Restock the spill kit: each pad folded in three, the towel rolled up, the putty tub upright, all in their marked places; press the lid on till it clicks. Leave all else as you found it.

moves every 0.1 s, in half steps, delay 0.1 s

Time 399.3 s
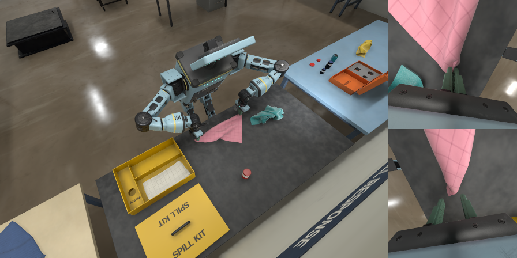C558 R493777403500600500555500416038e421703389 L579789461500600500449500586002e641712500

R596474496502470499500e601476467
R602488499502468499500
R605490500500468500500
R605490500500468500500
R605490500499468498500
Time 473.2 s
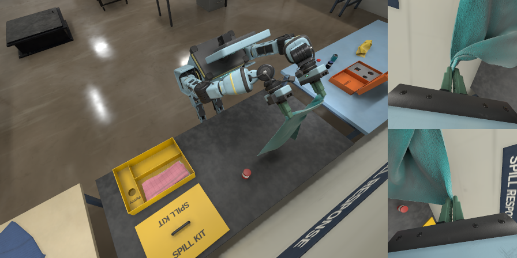C558 R596657358545550426526413457004e507670412 L643659386545551427474586544005e631662495

hold
hold
hold
hold
hold
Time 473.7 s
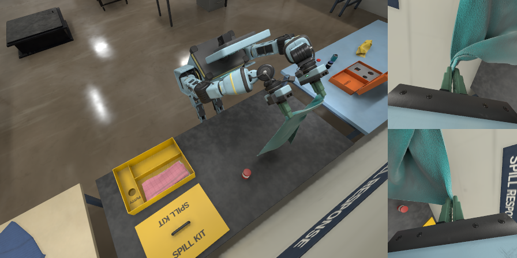C558 R596657358545550426526413457004e507670412 L643659386545551427474586544005e631662495

hold
hold
hold
hold
hold
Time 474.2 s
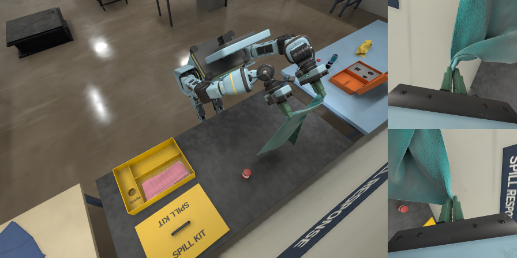C558 R596657358545550426526413457004e507670412 L643659386545551427474586544005e631662495

hold
hold
hold
hold
hold
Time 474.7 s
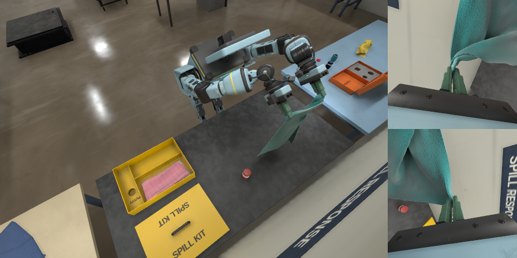C558 R596657358545550426526413457004e507670412 L643659386545551427474586544005e631662495

hold
hold
hold
hold
hold
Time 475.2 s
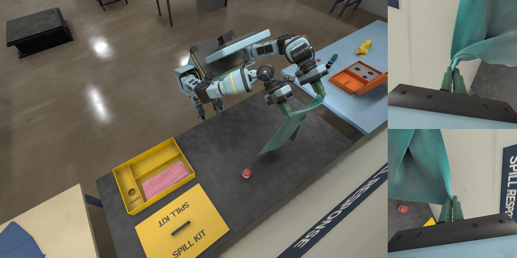C558 R596657358545550426526413457004e507670412 L643659386545551427474586544005e631662495

hold
hold
hold
hold
hold
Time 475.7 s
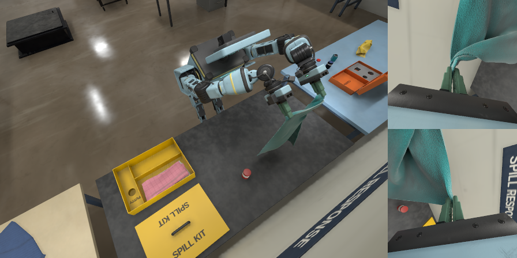C558 R596657358545550426526413457004e507670412 L643659386545551427474586544005e631662495

hold
hold
L500500500503504492500
L500500500508510483500
L500500500512516477500
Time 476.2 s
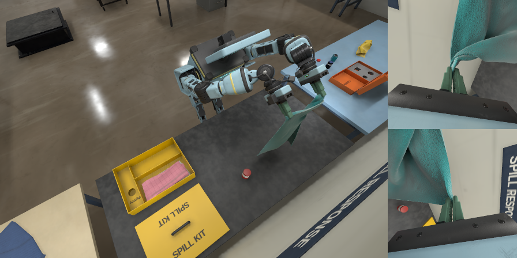C558 R596657358545550426526413457004e507670412 L643659386545551427478586547005e632662495

L503498501515518474500
L503500501517518473500
L500500500517518473500
L500500500517518473500
L500498500517518473500
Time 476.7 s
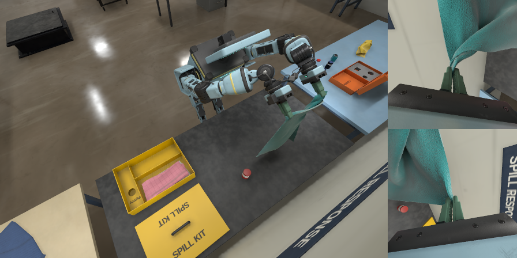C558 R596657358545550426526413457004e507670412 L643659386545551427507580560005e632662495

L501500502517518473500
L501500502517518473500
L501500502516520471500e498492505
L500500500516520471500
L501498502517518473500
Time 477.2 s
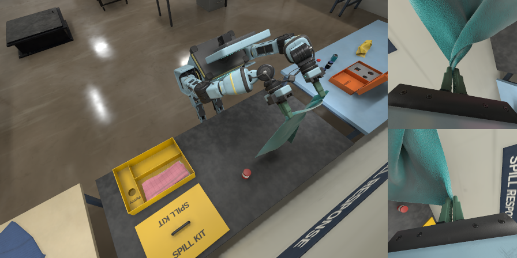C558 R596658358545550426526413457004e507671412 L643659387546550427538564567005e631661496

L502498499517518473500
L502500499517518473500
R500500500 L500502500517518473500
L501500502517518473500
L501500502517518473500
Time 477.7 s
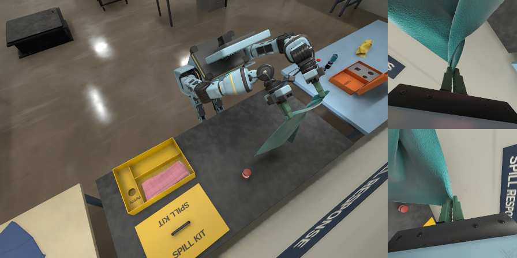C558 R596657358545550426526413457004e507670412 L643659387546550427563540567005e631661496

L501500502517518473500
L500500500515518474500
L502500499511514480500
L502500499508508488500e497494503
L500500500504504494500
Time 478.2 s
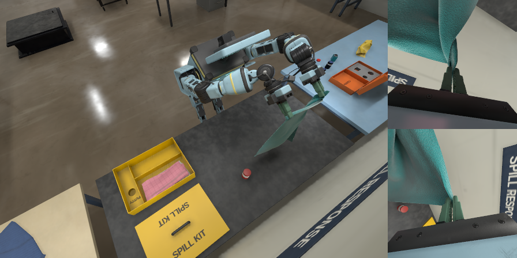C558 R596657358545550426526413457004e507670412 L644659387546550426579516560005e631660497

hold
L501500502
hold
hold
hold
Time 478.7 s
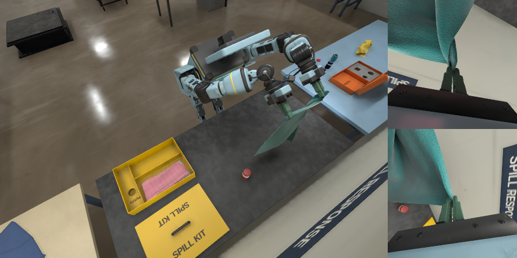C558 R596657358545550426526413457004e507670412 L643659387546550426579514559005e631660497

hold
hold
hold
hold
R514510477497500497500 L514508477497500497500
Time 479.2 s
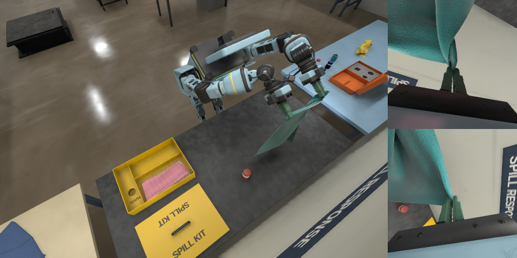C558 R596657358545550426526413457004e507670412 L643659387546550426579514559005e631660497

R528522449491500495500 L531518450491500495500
R542534425488500492500 L544530424488502492500
R546542419485500491500 L549536418485502491500
R536558437489500494500 L537552434
R517570464 L519566463e504532483
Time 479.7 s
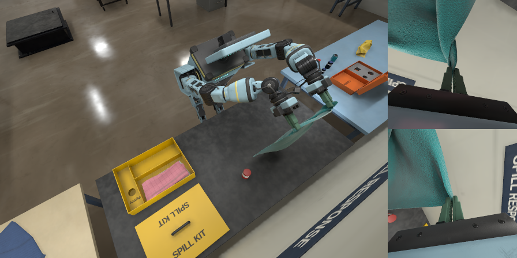C558 R605666342548541422521409465004e515679412 L653666371548541422580516558005e628671485

R491572510505500502500e465528469 L491570510505502502500
R468572551514500507500e440514463 L470570552514502507500
R456570574518500512500 L458568575518500512500
R451568578521500513500 L454568581521500513500
R453570577523500512500 L453572579523500512500
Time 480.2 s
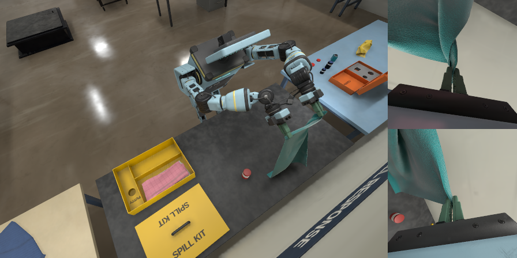C558 R599685351545550426526413458004e502685403 L648685380545550426580515558005e639671495

R451568578521500513500 L453570579523500512500e531496541
R451568578521500513500 L453568579521500513500e525494537
R453570577522502515500 L453568579521498513500e523500534
R456574576522502515500 L456574576521496513500e521508524
R457580573522500515500 L457580573522494515500e517508519
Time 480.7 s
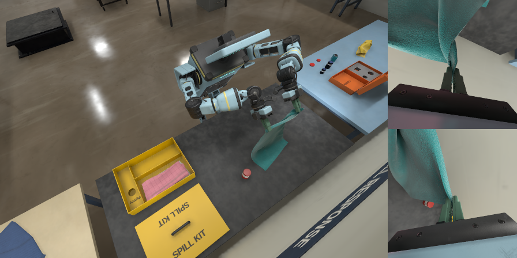C558 R587704371539567437534426442004e491690399 L635704401538567437578513561005e647671505

R456582569523500514500 L460582569522494515500e515510515
R456584569523500514500 L460584569520494515500e516514511
R458582568522500515500 L460584568521492517500
R460582568522500515500 L461582567520492515500
R457584567522500515500e487526495 L460586568520492515500
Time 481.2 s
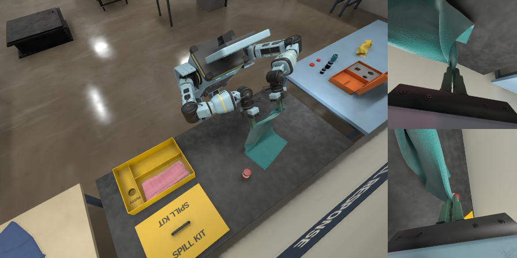C558 R576726390530582451542442430004e486698397 L624726419531582452572513568005e651675508

R458584568522500515500 L460582568520492515500
R460580568521500513500 L461580567520494515500e511522500
R460582568521500513500 L461580567520494515500e511522500
R459582566521500513500 L460582568520492515500e511530495
R459582566523500514500 L460582568520492515500e510532493
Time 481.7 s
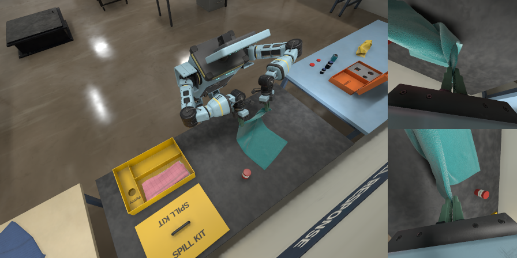C558 R564749408520592468548462421004e483707396 L613749438520593469566510574005e654683508

R459578566523500514500 L461580565520494515500e509536492
R460580568521500513500 L461580565520492515500e512540493
R462576562516500511500 L462576562514488513500e506538489
R464572557512500508500 L466570556511486510500
R467566554511500506500 L468568553508484508500
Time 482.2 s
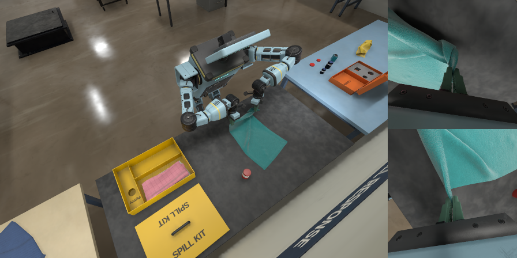C558 R554771426510598484551482416004e481719396 L602770455509598485558507581005e656693505

R470566552509500505500 L468566553508484508500
R469566550509500505500 L470566552508484508500
R469564550509500505500 L471564549507484506500
R475548539506500504500 L477548538506486504500
R484530524503500503500 L484530524503492503500
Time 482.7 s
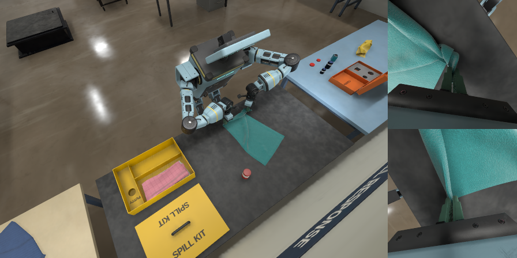C558 R545788440505600493551491415004e481731398 L594788469505600493545504589005e656705501

R492514512503500503500 L492516512503496501500e500508496
Le498498494
hold
hold
R500500500500500500513 L501500502500500500512
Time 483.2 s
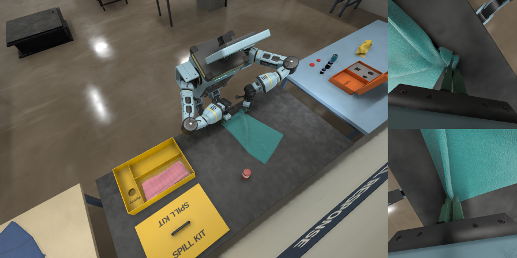C558 R544791442504600494551493414004e481733398 L592791471504600494542503590005e656706500

R498494501500500500525 L499496503500498500525
R496476506503500501500e503480497 L496476506501490502500
R497454508503500503512 L494454507502482504510
R501434506503500503500 L494436502503472503500
R506428504 L497428497503466503500
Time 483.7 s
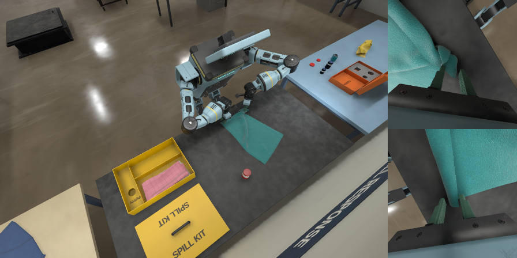C558 R543784443503600496551495414033e482727397 L591784472503600495533503594033e656701502

R508444499 L497444493499464503500
R511464495 L500464489496462502500
R512472493497500499500 L500472485496462502500e496480500
R514472492497500497503 L500474485498464501503e497480497
R515472494e506490499 L499472483496464500500e495482498
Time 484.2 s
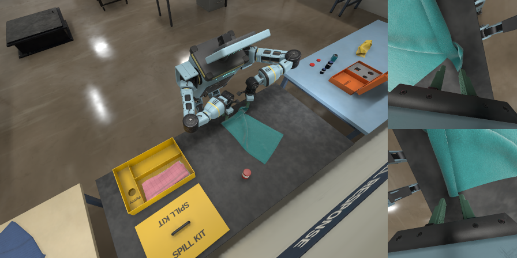C558 R546772442503600495551494414033e484720396 L591771469502600495499505600033e656695504

R516472491497500499500e513478499 L501472482496464500500e495482498
R518472490 L502472480496464502500e493482499
R518472490497500499500 L500472480496462502500
R518470490497498497500 L500472480496462500500
R518472490 L500474480496466500500
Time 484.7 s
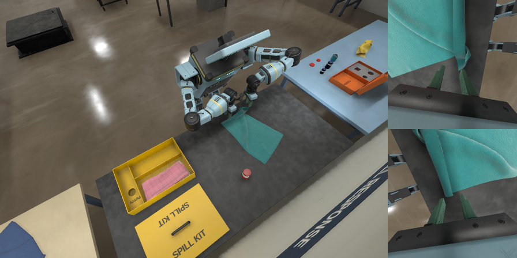C558 R550764440505600493551491415036e488715396 L591764464504600492464509593036e654690503

R512480493497500499500 L501480487498474501500
R507488495 L501488493498484501500
L500494496
R502498499 L499498498500498500500
hold
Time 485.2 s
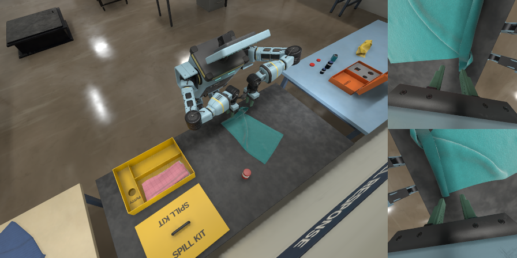C558 R553760438506599491551490415036e489713396 L591760462505599491449510585036e654688503

L500500500
R503502497499502498500 L503500497
R516506478500512496500 L519504483500496500500
R530510454501522493500 L535508470501494502500
R545514433502532488500 L551512456501490502500e513514514
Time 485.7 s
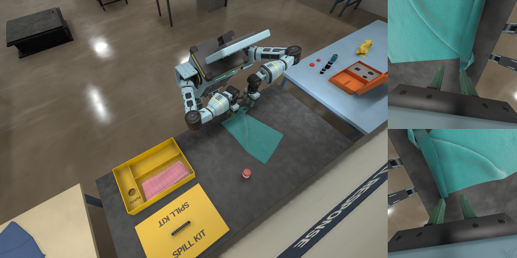C558 R555760435507599491546489412036e488714396 L594760459505600492447510584036e655690504

R555516422503538486500 L559514446503488501500e508510508
R558516416502542484500 L564514442503488503500e507512506
R558516416502542484503 L564514442502488504500
R559516416502540484500 L565516444501488502500
R559516416500540485500e517510504 L563514444503488501500
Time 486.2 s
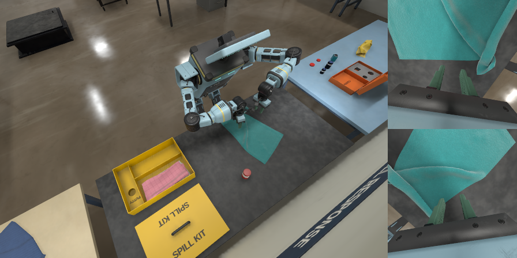C558 R570765414517598489510487401039e488719396 L611764444503600495438506578036e657694505

R559516416500542485500e521508504 L562514443503488501500
R558516416502542484500e527512506 L562514443501488502500
R559516414502542484500e532514508 L564514442501488502500
R559514416500540485500e537512510 L562514443501488502500
R558516416500542485500e542514512 L562514443503488501500
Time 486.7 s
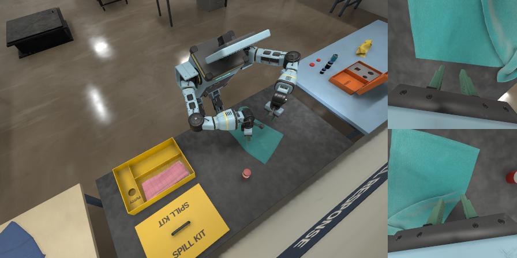C558 R586769390524595483470490405039e496722398 L628768429502600497429503571036e654699499

R559516416501542482500e546512515 L562514441503488501500
R559516416501542482500 L562512441501488502500
R555514420500540485500 L559514444501490502500
R541510439500530489500 L545512459500492500500
R527506462499518492500 L528506475500494500500
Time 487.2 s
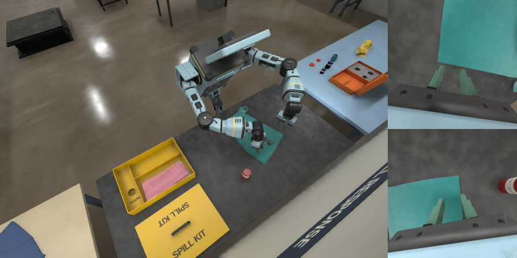C558 R600773368529592474436498423039e511724404 L645772414499600500422499563036e647706489

R514502481498508494500 L512500488
R505500496499502498500 L502500495
L499500498
hold
hold
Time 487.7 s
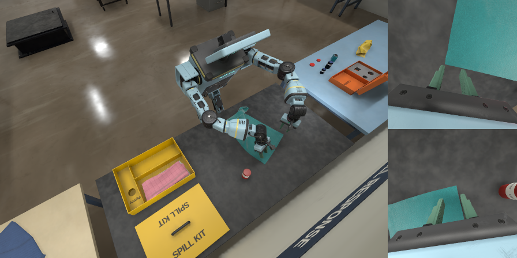C558 R603774364530591472432500426039e513725405 L648772411500600500421500561036e646706487

hold
R515534485
R529568470
R525586476
R512578488
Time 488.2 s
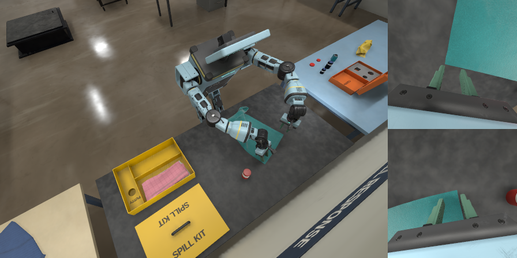C558 R607785360530591473432500426039e522729411 L648772411500600500421500561036e646706487

R503554497
R502528499
R500512500
hold
hold
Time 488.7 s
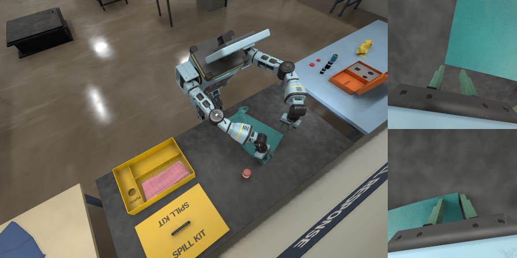C558 R608792360531591472432500426038e525732413 L647772412500600500421500561036e646706487

hold
R499512498501498502496
hold
R498512501502500499496
R496512500502500499496
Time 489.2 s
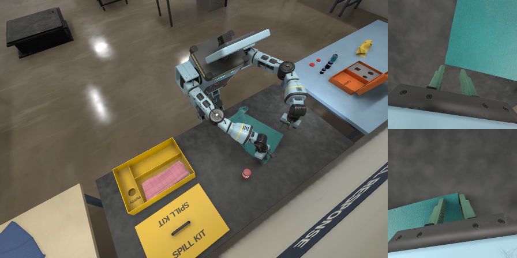C558 R608792360532591473433502426032e525732413 L648772412500600500421500561036e646706487

R496512500502498499496
R494514501503498501496
R494514501503500501496
R496514500503500501496
R495514498503498501496
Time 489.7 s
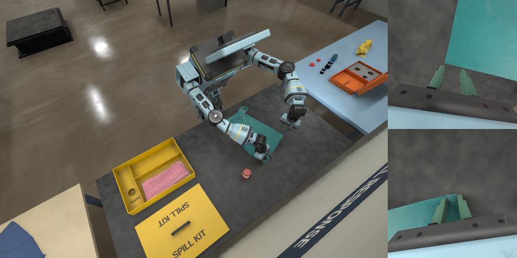C558 R608792360534591476434505425023e523733412 L648772412500600500421500561036e646706487

R497512497501500502496
R496512495501500502496
R498512494499500503496
R498512494499500503496
R498512496499500503496
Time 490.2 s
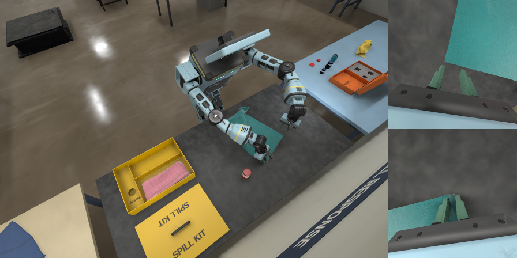C558 R608792360535591476435505424014e524732413 L647772412500600500421500561036e646706487

R498512496501502502496
R497512497501502502497
R497512497499500503497
hold
R497512497501500502497
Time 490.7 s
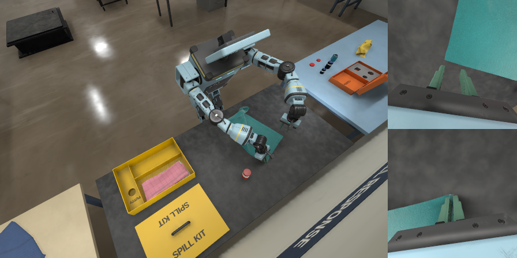C558 R608792359535591476435505424006e525732413 L647772412500600500421500561036e646706487

hold
hold
hold
L500540485500504500500
R497512499499502503505 L499580472500508500500e469544468
L497596477500508500500e469554470
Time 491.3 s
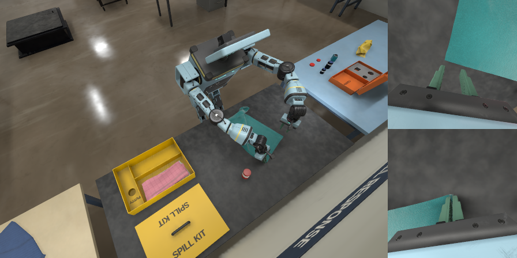C558 R608792359535591476435505424004e525732413 L647778410499600500422500563036e642711484

L499584487e477548477
L500560496
L501532497
L502512499
hold
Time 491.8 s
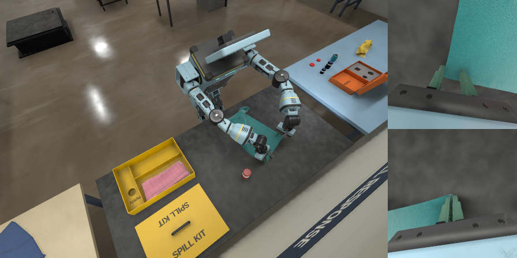C558 R608792359534591476434505425004e525732414 L647794407500600500424500565036e639719481

hold
L502504499
L502506499
L502508499
L502510499
hold
R497512499 L502510499
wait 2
L502512499500500500497
L502512499500500500508
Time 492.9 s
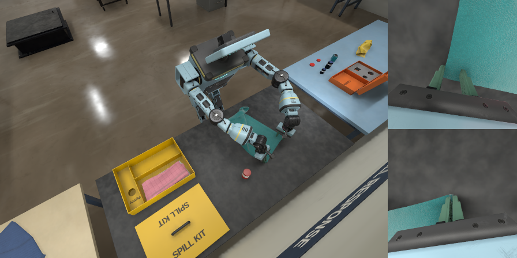C558 R608792359534591476434505425004e525732414 L647794407500600500424500565036e638719481

L502510499502500499496
hold
L503512501
L503512503500500500496
R497512499501500502500
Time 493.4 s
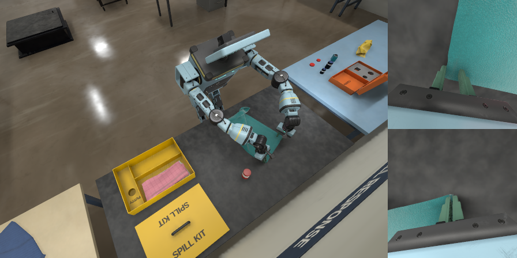C558 R608792359534591476434505425004e525732414 L647794407500600500424500565026e638719481

L503512501500500500496
hold
L500512500502500499496
hold
L499512498500500500496
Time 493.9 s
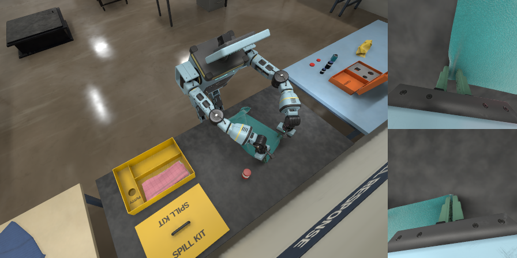C558 R608792359534591476434505425004e525732413 L647794407500600500424500565019e638719481

hold
L499512498501500502496
L497512497
L499512498502500499497
hold
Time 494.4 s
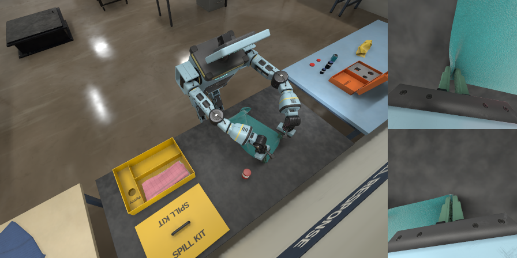C558 R608792359534591476434505425004e525732413 L647794407499600500424499565008e638720480

L500512500500500500497
hold
hold
R492484501495502498500 L497484499494502496500
R486456502491504495500 L496454500488504492500
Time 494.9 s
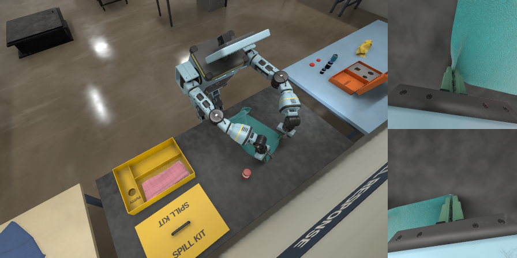C558 R608791359534591476434505425004e522733411 L647794407500600499424500565005e639718482

R481426506485506491500 L497420497482506488500
R479404511482508488500 L496398500478508485500e541424543
R478394510481508486500 L497388497478508484500
R481390506484508487500 L498388494478508484500
R484390503484508487500e460460478 L498390490478508484500
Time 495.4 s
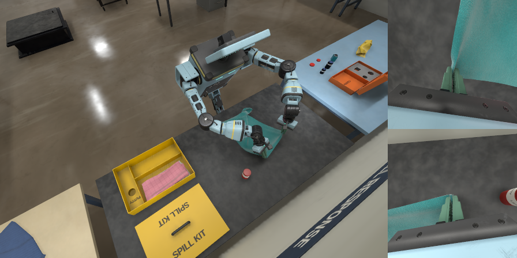C558 R603768361541582460430500429004e504726401 L646769406512597480430522568004e649700492

R486388502484506487500e468454481 L500388489479508483500
R486388502486506487500e468456486 L500388489481508482500
R485386500485506485500e476458489 L501388487479508483500
R487388499486506487500e482460493 L501388487479510483500
R487388501484506487500e482458495 L500388485479510483500
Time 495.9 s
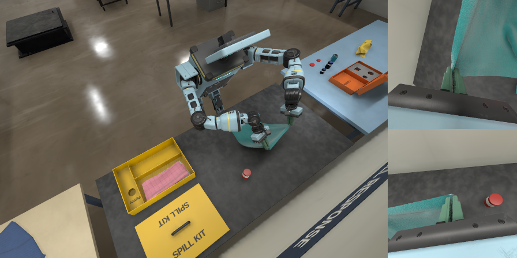C558 R598737362549569446426500433004e496715398 L646738403525588460441546566004e651685499

R489388500484506487500 L500388485481508482500e490452517
R488388497486506487500 L500386485481508482500e487452514
R491386493486506488500 L500386480482506484500e483458507
R493388490486504488500 L501388478482504484500e479462502
R497388488486504488500 L503388477482504484500e477462501
